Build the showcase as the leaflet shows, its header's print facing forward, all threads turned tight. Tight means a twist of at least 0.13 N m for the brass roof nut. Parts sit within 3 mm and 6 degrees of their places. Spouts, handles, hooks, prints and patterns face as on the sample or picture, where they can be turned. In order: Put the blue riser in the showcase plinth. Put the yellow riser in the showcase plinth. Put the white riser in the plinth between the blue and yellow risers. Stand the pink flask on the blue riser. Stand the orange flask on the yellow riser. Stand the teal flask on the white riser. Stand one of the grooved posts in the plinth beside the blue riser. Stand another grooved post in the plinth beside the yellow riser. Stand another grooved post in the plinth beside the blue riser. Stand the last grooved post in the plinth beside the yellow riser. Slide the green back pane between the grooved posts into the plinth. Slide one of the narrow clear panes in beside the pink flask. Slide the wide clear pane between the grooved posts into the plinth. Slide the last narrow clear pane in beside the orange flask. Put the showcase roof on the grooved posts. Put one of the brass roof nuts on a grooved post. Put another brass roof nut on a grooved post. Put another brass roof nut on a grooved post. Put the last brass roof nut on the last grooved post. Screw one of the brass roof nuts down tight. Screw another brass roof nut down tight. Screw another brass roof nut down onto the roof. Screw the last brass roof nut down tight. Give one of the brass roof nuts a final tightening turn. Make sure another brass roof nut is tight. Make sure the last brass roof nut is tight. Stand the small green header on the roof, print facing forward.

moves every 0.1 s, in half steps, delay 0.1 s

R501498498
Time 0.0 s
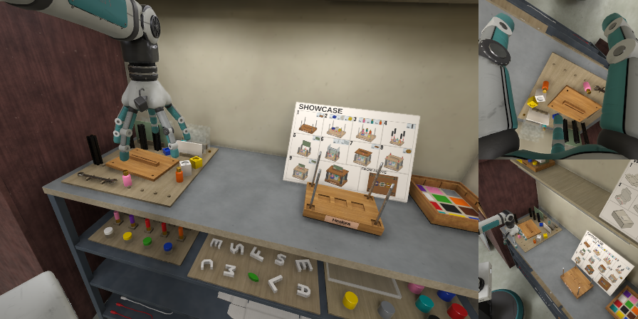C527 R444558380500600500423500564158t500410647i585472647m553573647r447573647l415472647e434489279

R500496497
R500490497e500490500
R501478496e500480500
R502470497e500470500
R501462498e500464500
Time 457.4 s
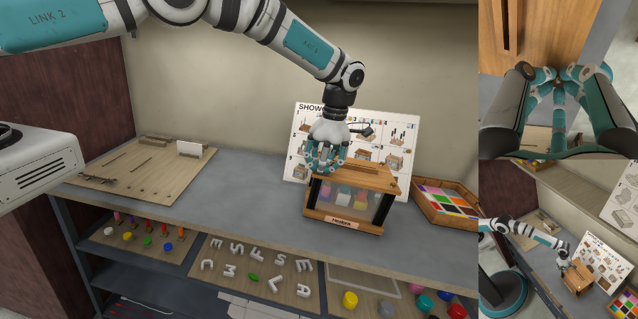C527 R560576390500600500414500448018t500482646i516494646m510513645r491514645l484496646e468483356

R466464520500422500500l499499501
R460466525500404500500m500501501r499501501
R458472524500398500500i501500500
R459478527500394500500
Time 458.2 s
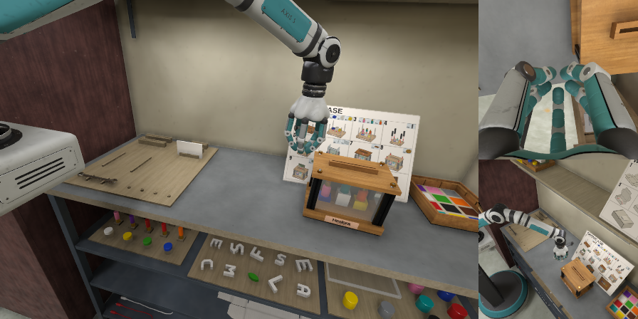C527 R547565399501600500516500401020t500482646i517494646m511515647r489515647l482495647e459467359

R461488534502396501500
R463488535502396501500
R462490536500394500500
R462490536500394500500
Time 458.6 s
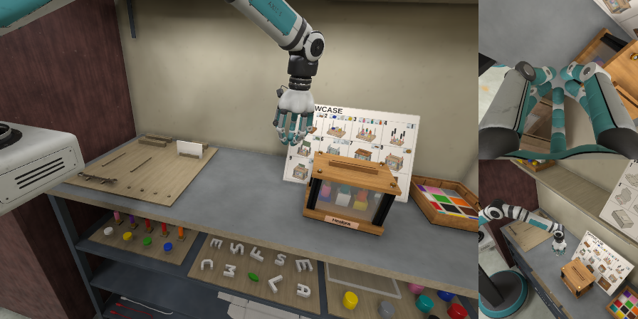C527 R538563408500600500587500450020t500482646i517494646m511515647r489515647l482495647e454463362

R462492536500396500500
R463490535500398500500
R464490533500404500500
R471492526500426500500
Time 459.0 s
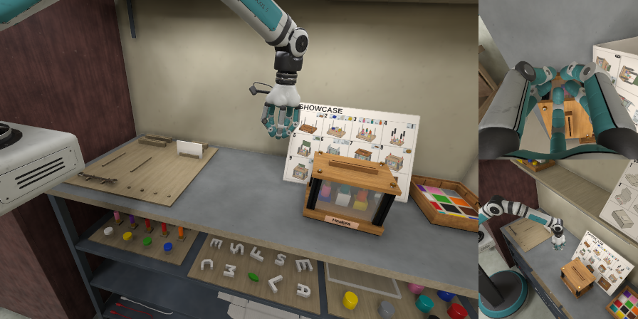C527 R530561416500600500596500526020t500482646i517494646m511515647r489515647l482495647e450460365

R481496516500450500500
R491498506500474500500
hold
hold
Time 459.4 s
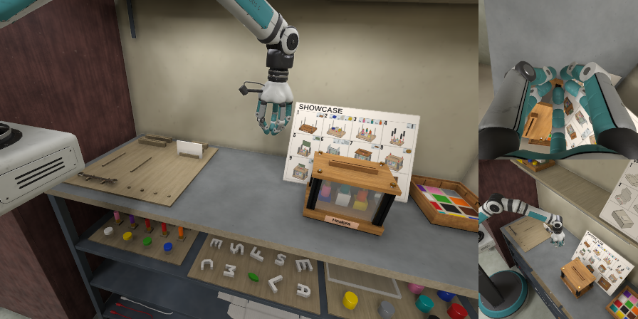C527 R526560420500600500578500563020t500482646i517494646m511515647r489515647l482495647e448459367

hold
B500495500
B500485500
R501498498 B500473500
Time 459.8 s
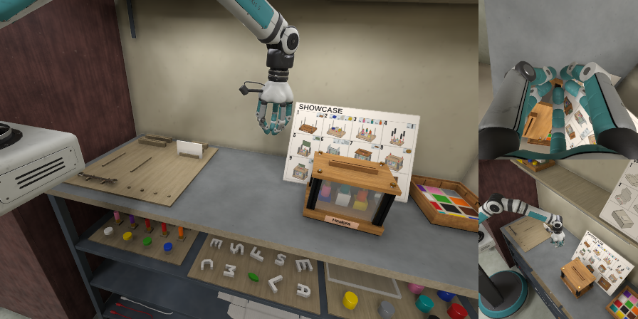C527 R526560420501600500578500563020t500482646i517494646m511515647r489515647l482495647e448459366

R505500496 B500463500
B500454500
B500448500
B500443500
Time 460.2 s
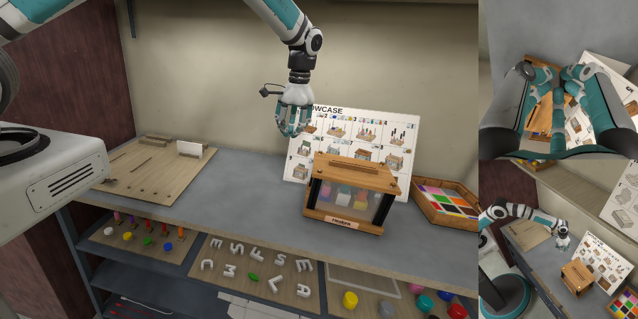C527 R543560416500600500578500563020t500482646i517494646m511515647r489515647l482495647e463459362

B500440500
B500438500
B500439500
B500443500
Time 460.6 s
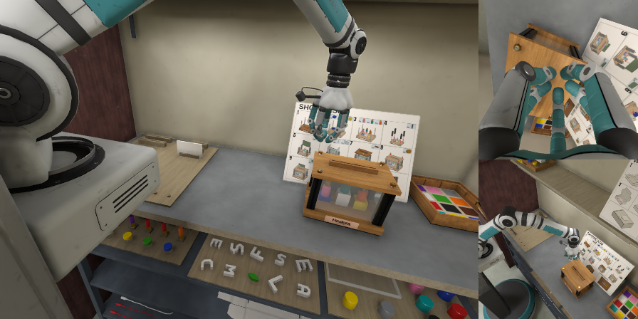C527 R566560410500600500578500563020t500482646i517494646m511515647r489515647l482495647e488459356

B500448500
B500454500
B499462500
B499472500
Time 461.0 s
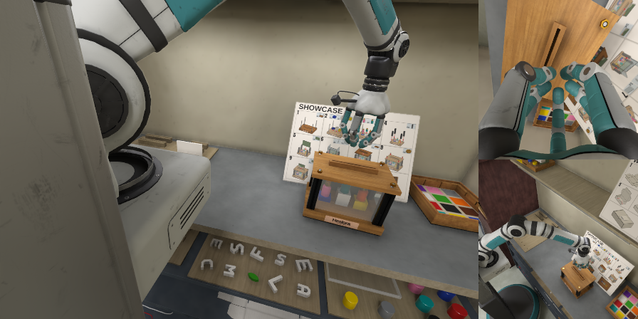C527 R591560403500600500578500563020t500482646i517494646m511515647r489515647l482495647e510459350

B500482500
hold
hold
hold
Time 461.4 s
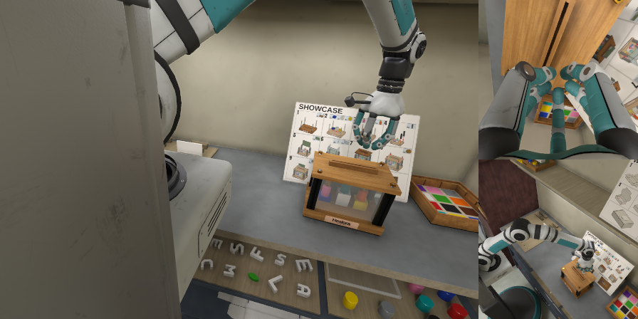C527 R597560401500600500578500563020t500482646i517494646m511515647r489515647l482495647e518458347

hold
hold
hold
hold
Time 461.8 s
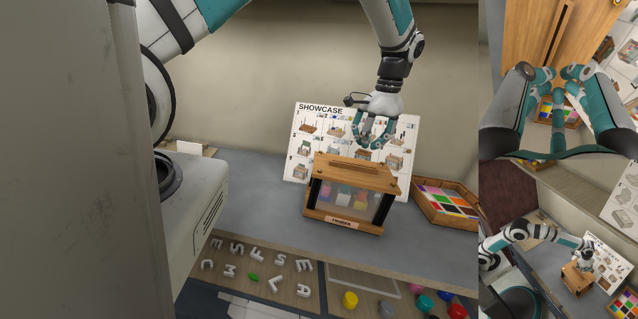C527 R596560401500600500578500563020t500482646i517494646m511515647r489515647l482495647e518459347

hold
hold
R493498503500484500500
R488500506500466500500
R479504512500440500500
